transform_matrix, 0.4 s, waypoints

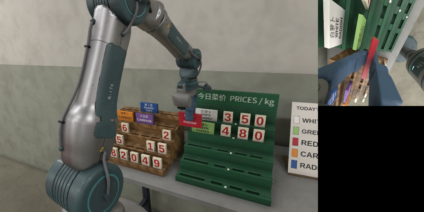R 546 -79 238, 7 1 -100, -100 1 -7, 11. Base. Camera -222 -318 593, 84 42 -35, 42 -90 -6
matrix: -0.014 -0.997 0.072 0.546 -1.000 0.015 0.012 -0.079 -0.013 -0.072 -0.997 0.238; gripper: 0.011
base: 0.000 0.000 0.000

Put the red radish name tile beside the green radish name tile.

matrix: -0.015 -0.997 0.069 0.539 -1.000 0.015 -0.001 -0.124 -0.001 -0.069 -0.998 0.175; gripper: 0.000
